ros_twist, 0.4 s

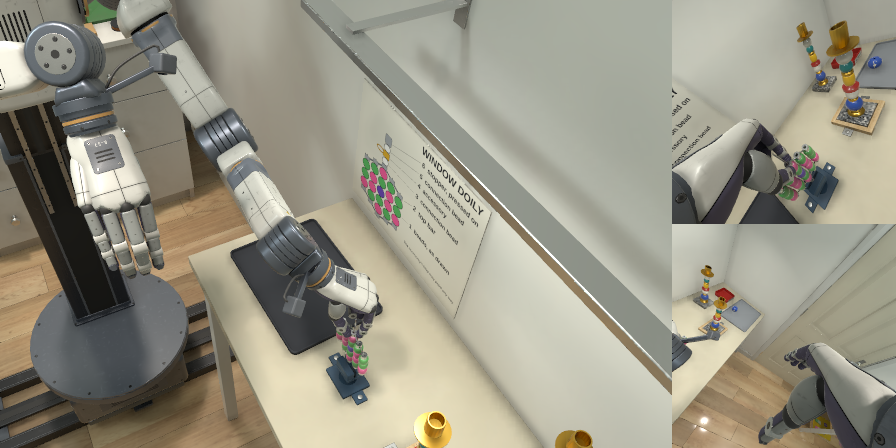R 618 91 494, 0 0 -100, 100 0 0, 96, tips 15 -12 123, 21 106 124, 4 106 125, -13 107 122, -28 104 102. L 700 387 169, 11 4 -99, -50 -86 -9, 1, tips 16 -35 124, 17 -55 126, 7 -45 62, -10 -43 56, -22 -42 50. Camera 1181 33 1095, -57 35 -74, 47 88 6

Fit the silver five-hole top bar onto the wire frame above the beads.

right_twist: {linear: {x: 0.000, y: 0.000, z: 0.000}, angular: {x: 0.00, y: 0.00, z: 0.00}}
right_gripper: {position: 0.096}
right_thumb: {thumb_x: 0.000, thumb_y: 0.000, thumb_z: 0.000}
right_index: {index_x: 0.000, index_y: 0.000, index_z: 0.000}
right_middle: {middle_x: 0.000, middle_y: 0.000, middle_z: 0.000}
right_ring: {ring_x: 0.000, ring_y: 0.000, ring_z: 0.000}
right_little: {little_x: 0.000, little_y: 0.000, little_z: 0.000}
left_twist: {linear: {x: 0.000, y: 0.000, z: 0.028}, angular: {x: 0.00, y: 0.00, z: 0.00}}
left_gripper: {position: 0.002}
left_thumb: {thumb_x: -0.003, thumb_y: 0.040, thumb_z: 0.012}
left_index: {index_x: -0.004, index_y: -0.042, index_z: 0.014}
left_middle: {middle_x: 0.000, middle_y: 0.000, middle_z: 0.000}
left_ring: {ring_x: 0.000, ring_y: 0.000, ring_z: 0.000}
left_little: {little_x: 0.000, little_y: 0.000, little_z: 0.000}
